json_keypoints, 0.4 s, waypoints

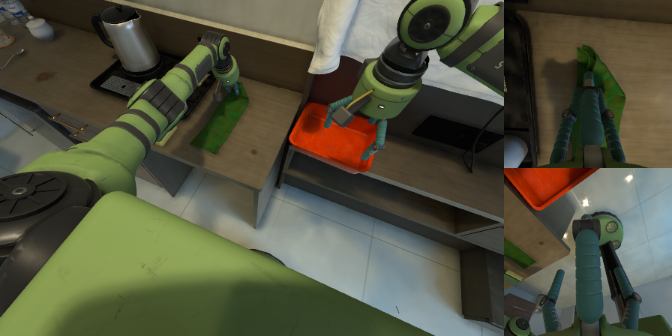R 450 -60 233, 0 0 -100, 0 -100 0, 102. L 686 354 32, 38 1 -93, 49 -85 19, 26. Camera 110 26 586, 45 19 -87, 40 -92 0
{"right": {"points": [449.9, -60.2, 353.1, 449.9, 0.8, 233.1, 449.9, -121.2, 233.1]}, "left": {"points": [641.1, 352.5, 143.3, 697.5, 334.7, 36.4, 674.9, 373.6, 27.8]}}

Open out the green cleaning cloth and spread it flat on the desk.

{"right": {"points": [449.9, -59.3, 353.1, 449.9, 1.7, 233.1, 449.9, -120.3, 233.1]}, "left": {"points": [640.9, 352.3, 131.2, 691.1, 345.7, 22.0, 681.3, 362.7, 18.2]}}
